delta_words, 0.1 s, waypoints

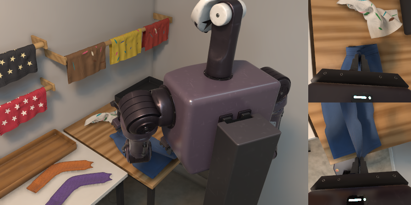R 99 919 1005, -4 98 20, 75 -10 65, 4. L -154 966 1219, -21 90 38, 75 -10 65, 7. Base. Camera 1822, 1 54 84, 100 -3 0

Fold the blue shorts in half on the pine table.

R left 31 down 21 near 17 tipaway 8 ccw 3 tipright 10 open 2 L left 9 down 8 away 3 tipaway 9 ccw 3 tipright 9 close 3 B500500500
